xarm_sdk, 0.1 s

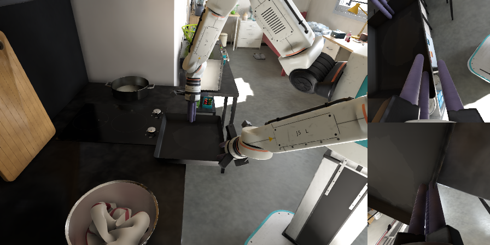R 247 -614 9, 20 19 -96, 27 -95 -13, 9. L 321 -363 21, -31 -60 -73, -67 68 -28, 36. Camera 856 -11 570, -56 -60 -56, -74 67 3
right.set_servo_cartesian([247.2, -614.0, 8.9, -172.0, -14.2, 13.7])
right.set_gripper_position(65)
left.set_servo_cartesian([321.4, -362.8, 21.0, -159.2, -38.2, -148.7])
left.set_gripper_position(263)

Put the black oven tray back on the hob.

right.set_servo_cartesian([247.2, -614.8, 4.8, -171.7, -14.1, 13.5])
right.set_gripper_position(1)
left.set_servo_cartesian([319.9, -362.3, 29.9, -159.3, -38.2, -148.7])
